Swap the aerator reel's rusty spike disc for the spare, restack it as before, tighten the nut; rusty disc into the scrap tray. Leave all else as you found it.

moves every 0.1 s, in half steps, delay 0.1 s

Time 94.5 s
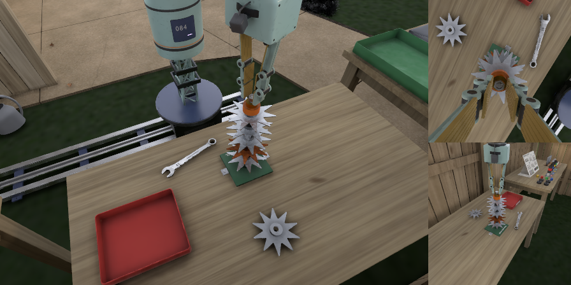C551 R523601372500600500437500577027e486465472

R500500500500580500500
R500500500500582500500
R500500500500582500500
R500500500500582500500
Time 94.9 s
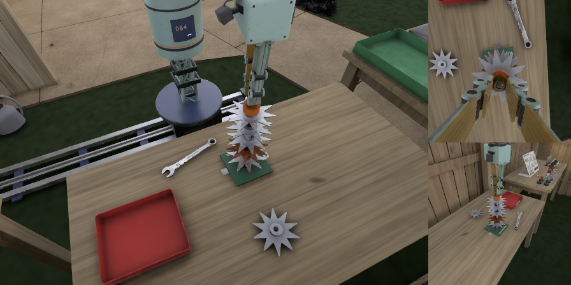C551 R523601372500600500501500600027e486465472

R500500500500582500500
R500500500500580500500
R500500500500580500500
R500500500500582500500
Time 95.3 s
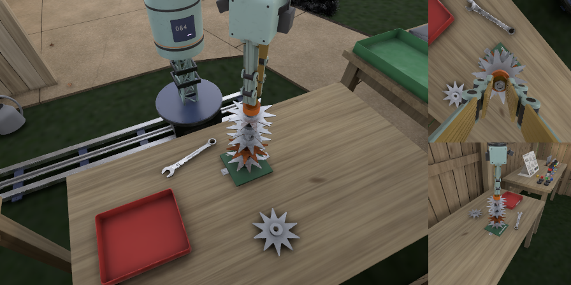C551 R523601372500600500558500581027e486465472

R500500500500582500500
R500500500500582500500
R500500500500580500500
R500500500500580500500
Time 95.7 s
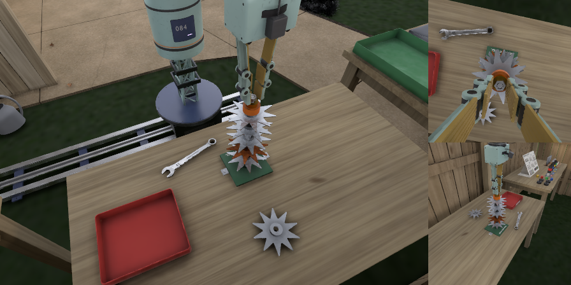C551 R523601372500600500595500532027e486465472

R500500500500582500500
R500500500500582500500
R500500500500582500500
R500500500500582500500
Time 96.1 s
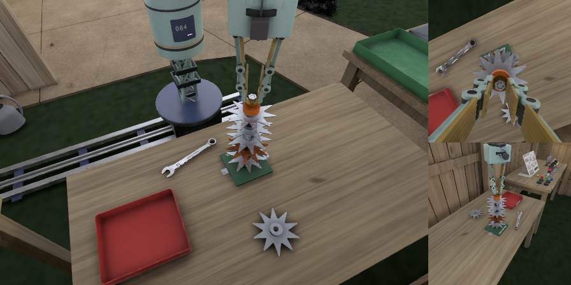C551 R523601372500600500598500479027e486465472

R500500500500580500500
R500500500500580500500
R500500500500580500500
R500500500500582500500
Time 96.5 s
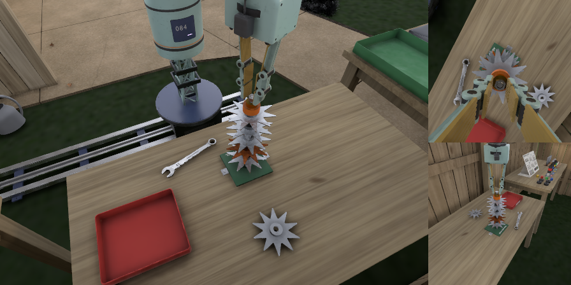C551 R523601372500600500562500421027e486465472

R500500500500582500500
R500500500500580500500
R500500500500582500500
R500500500500576500500
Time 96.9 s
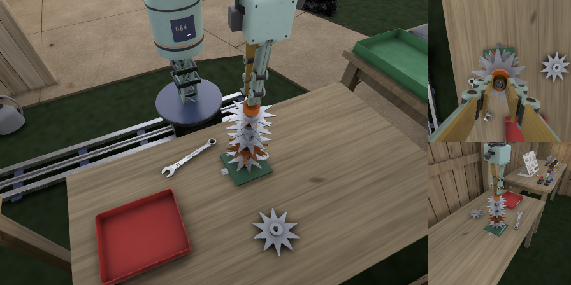C551 R523601372500600500513500401027e486465472

R500500500500566500500
R500500500500546500500
R500500500500520500500
hold
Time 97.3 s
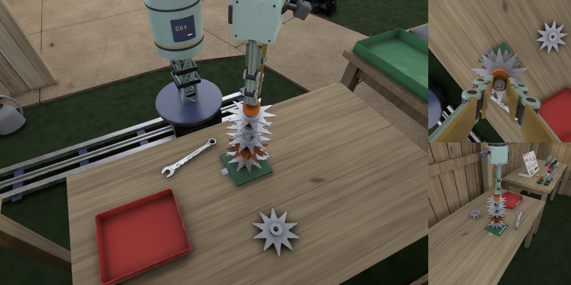C551 R523601372500600500463500407027e486465472

hold
R500500500500500500486
hold
hold
hold
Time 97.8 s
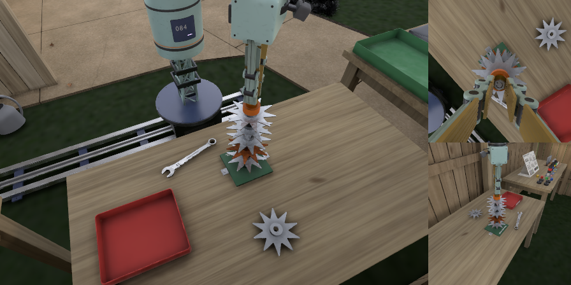C551 R523601372500600500463500407019e486465472

hold
hold
R502500499500492500500
R502500499500462500500
R500500500500432500500
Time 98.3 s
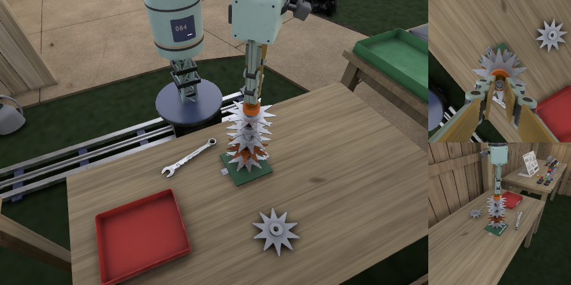C551 R523601372500600500468500405019e486465472

R500500500500420500500
R500500500500418500500
R500500500500418500500
R500500500500420500500
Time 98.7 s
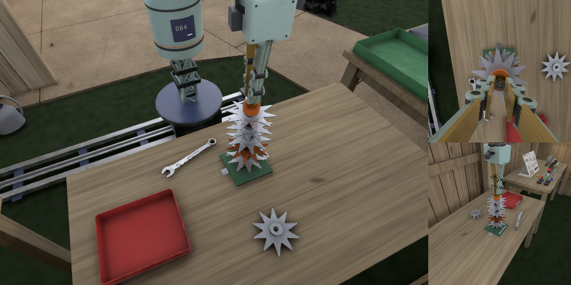C551 R523601372500600500527500404019e486465472

R500500500500420500500
R500500500500418500500
R501500502500418500500
R501500502500420500500
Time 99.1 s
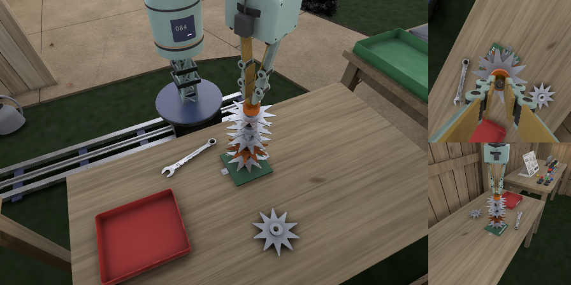C551 R523601372500600499582500443019e486465472

R500500503500420500500
R498500501502420499500
R498500501500418500500
R498500501501418502500
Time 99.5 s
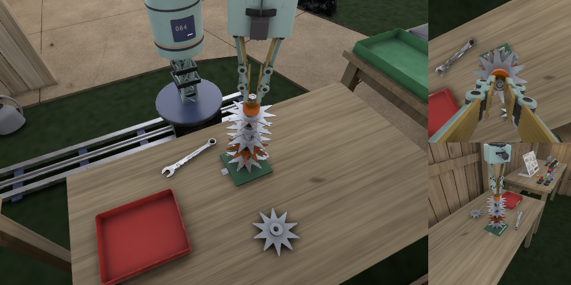C551 R523601372501600500600499501019e486465472

R500500503501418502500
R498500501501420502500
R498500501500420500500
R498500501500418500500
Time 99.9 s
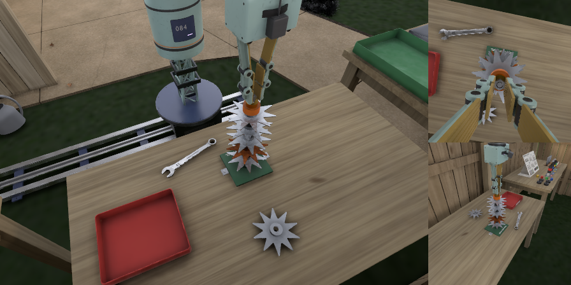C551 R523601372500600500585500552019e486465472

R498500501500418500500
R498500501500420500500
R498500501500420500500
R497500500500420500500
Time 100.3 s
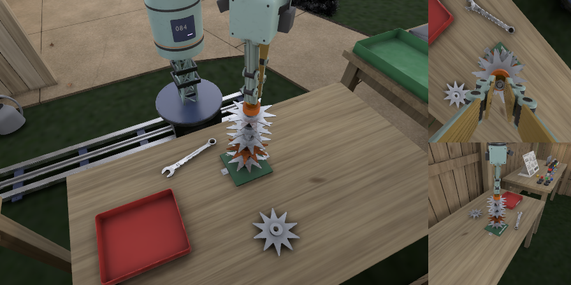C551 R523601372501600500532500595019e486465472

R497500500500420500500
R497500500500418500500
R497500500498418501500
R497500500498422501500
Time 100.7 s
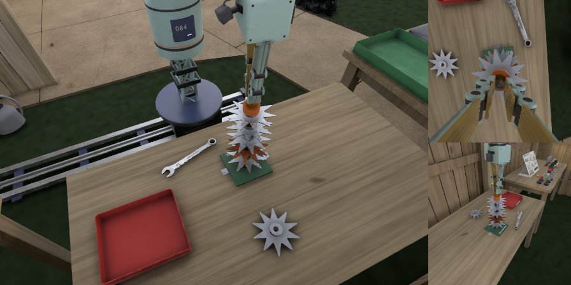C551 R523601372501600500471500596019e486465472

R497500500498430501500
R497500500501444502500
R499500498501468502500
hold
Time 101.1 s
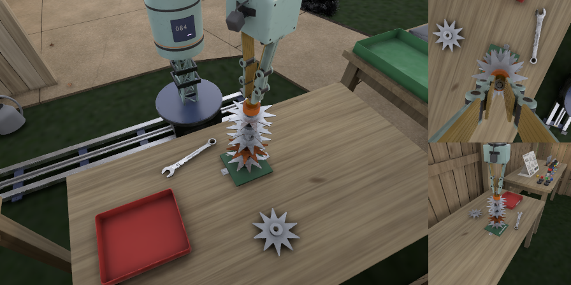C551 R523601372500600500437500577019e486465472

hold
hold
R497498500
R497496500
R497492500
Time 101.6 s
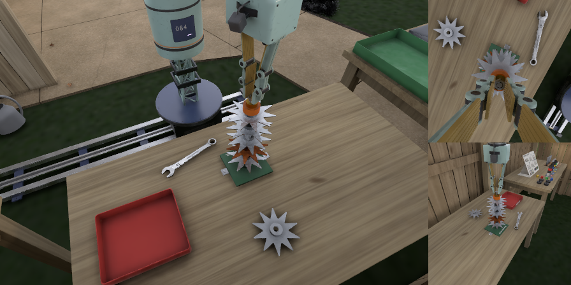C551 R523601372500600501435500576019e486465472

R499492498
R499494498
hold
hold
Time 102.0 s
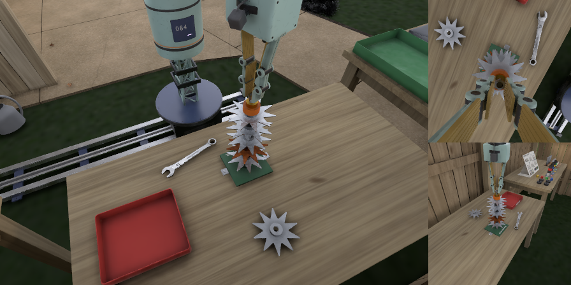C551 R523599372500600500435500576019e486465472

R499482498
R499466498
R508456497
R521460494
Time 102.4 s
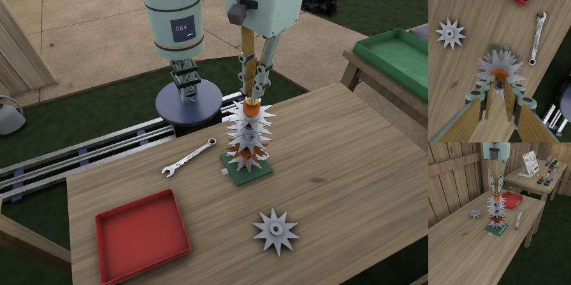C551 R523596372500600500435500576019e485463473

R537482486
R552508479500500500500
R566540474
R572560472
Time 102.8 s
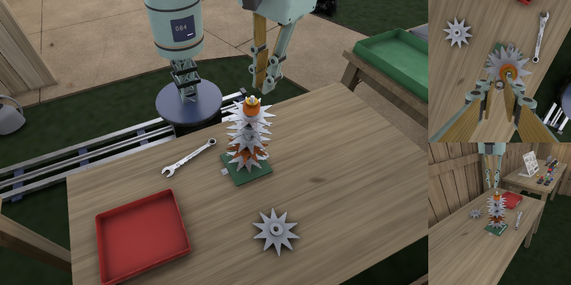C551 R530592369500600501435499576019e489466472

R575574469
R569582471
R564584475
R563588476
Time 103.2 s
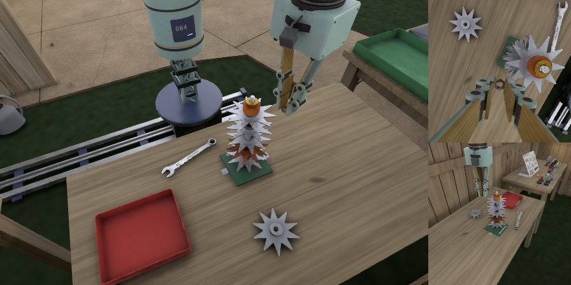C551 R545606363499600502435498576018e500482464

R558590477
R554594478
R549596482
R546598481
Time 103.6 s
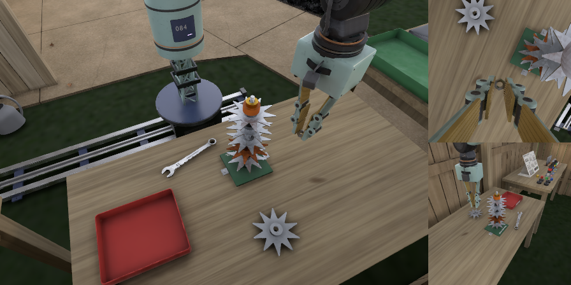C551 R559627358499600502435498576018e511505455

R540600484
R536602484
R529606488
R521606491
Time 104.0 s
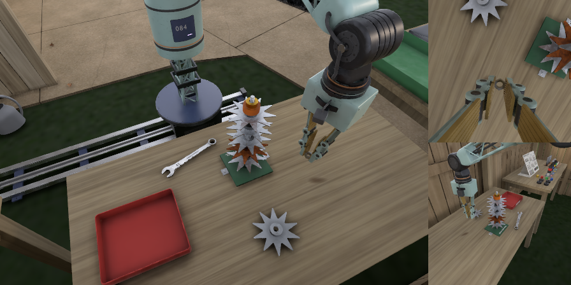C551 R567646355499600501435498576018e516519452

R512602496
R505594496
R500578497
R499560498
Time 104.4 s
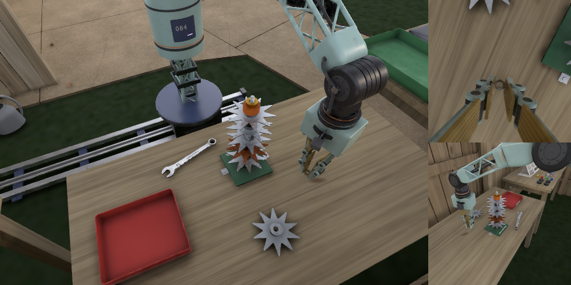C551 R570669354499600501435499576018e519538448

R498536501
R500522500
hold
R499502498
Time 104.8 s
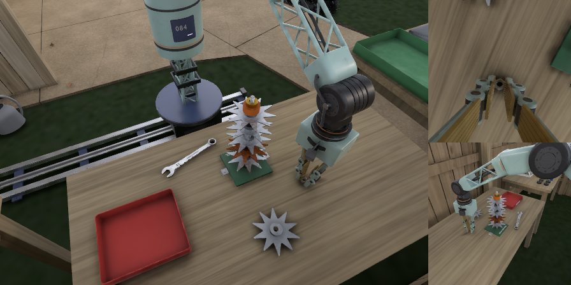C551 R570677354500600500435500576018e519540447

hold
hold
R500500500500500500523
hold
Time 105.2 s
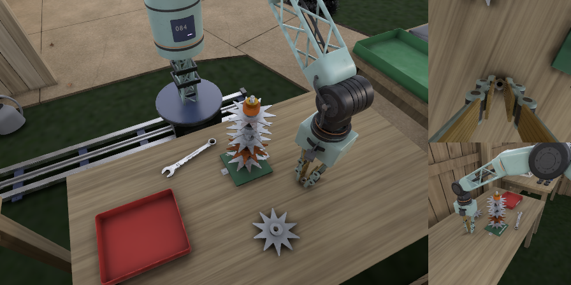C551 R570677354500600500435500576019e519541447

hold
hold
hold
hold
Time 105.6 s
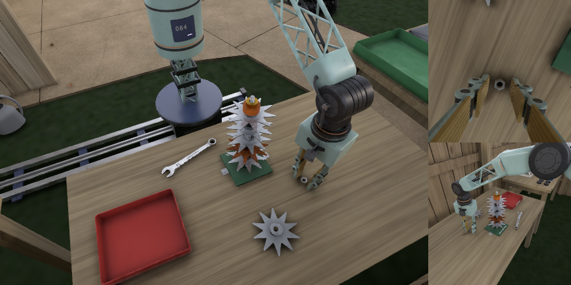C551 R570677354500600500435500576042e519541447

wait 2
R500484500500500500526
R500462500
R498428501
R497406502
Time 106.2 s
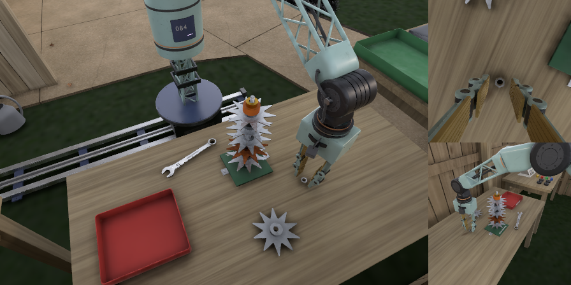C551 R570669354500600500435501576042e519534449

R494392502
R492388503
R487390505
R483390508
